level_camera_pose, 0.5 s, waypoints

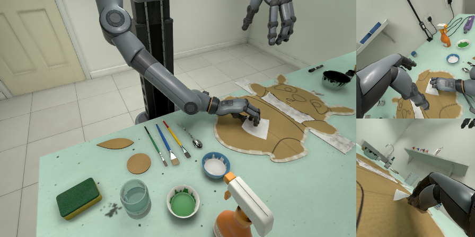R 263 474 487, 68 71 -18, 69 -70 -17, 5, tips 24 37 124, 24 50 119, 6 67 124, -14 67 121. L 227 178 535, 0 100 0, -43 0 90, 96, tips 17 13 122, 29 -106 123, 6 -107 125, -18 -107 121. Camera 508, 0 69 72, 100 0 0
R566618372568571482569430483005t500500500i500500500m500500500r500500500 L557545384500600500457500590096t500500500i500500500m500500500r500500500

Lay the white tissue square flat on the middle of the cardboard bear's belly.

R566618372568571482569430483037t490480499i503529506m500506500r499506500
